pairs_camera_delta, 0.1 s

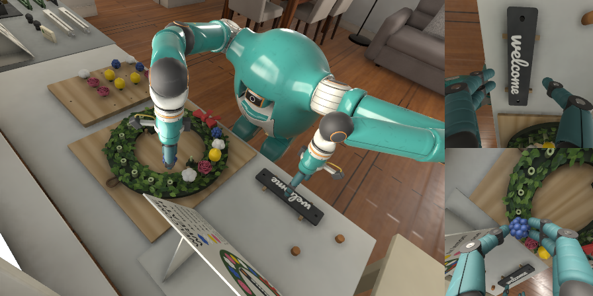R -135 24 622, -16 66 74, -13 -75 64, 29, tips 0 -23 145, 12 23 146, -12 23 147. L 223 106 729, -15 66 74, -67 48 -57, 80, tips 0 49 146, 12 -48 147, -12 -48 147. Base. Camera 1413, 16 -66 -74

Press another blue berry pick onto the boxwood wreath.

R: position x=+1 y=+7 z=+1 rotation rx=-0.4 ry=-0.1 rz=+0.1 grip=-15 thumb thumb_x=+0 thumb_y=+8 thumb_z=-2 index index_x=+0 index_y=-7 index_z=-2 middle middle_x=+0 middle_y=-8 middle_z=-2 | L: position x=+0 y=-1 z=+0 grip=+1 thumb thumb_x=+0 thumb_y=+0 thumb_z=+0 index index_x=+0 index_y=+0 index_z=+0 middle middle_x=+0 middle_y=+0 middle_z=+0 | base forward=+0 left=+0 turn_left=+0.0
